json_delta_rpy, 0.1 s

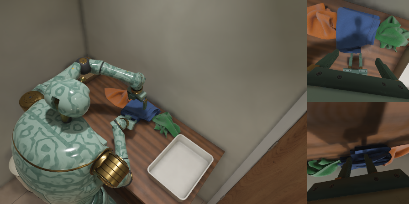R 508 28 47, 75 12 -65, -17 99 -2, 37. L 553 31 184, 10 -1 -99, -1 -100 0, 110. Base. Camera -182 -524 1249, 57 34 -75, 61 -79 10

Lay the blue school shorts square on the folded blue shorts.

{"right": {"position": {"x": 5.9, "y": 0.6, "z": 1.6}, "rotation": {"roll": 0.2, "pitch": 0.1, "yaw": 0.0}}}
